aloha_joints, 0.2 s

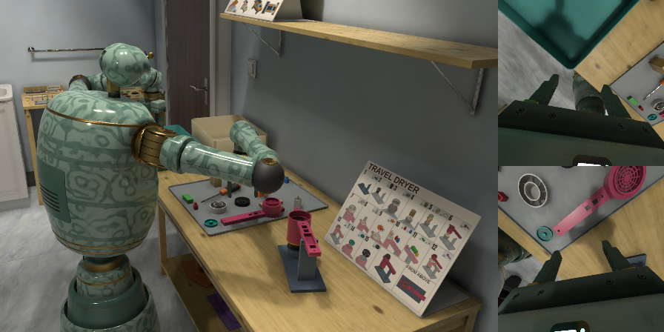R joints 82 69 -72 133 125 -118 54, 376 -287 131, 0 -2 -100, 74 -67 1, 77. L joints 107 64 -86 116 139 -121 105, 439 301 211, 0 0 -100, 19 -98 0, 80. Torso joints 274. Base. Camera -628 -1230 792, 68 63 -38, 68 -73 3
[1.874, 1.122, -1.497, 2.033, 2.431, -2.120, 1.838, 0.73, 1.425, 1.210, -1.257, 2.315, 2.176, -2.052, 0.942, 0.70, 0.274, 0.000, 0.000, 0.000]

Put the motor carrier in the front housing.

[1.874, 1.123, -1.497, 2.033, 2.431, -2.119, 1.836, 0.73, 1.419, 1.031, -1.316, 2.293, 2.108, -2.050, 1.093, 0.70, 0.274, 0.000, 0.000, 0.000]
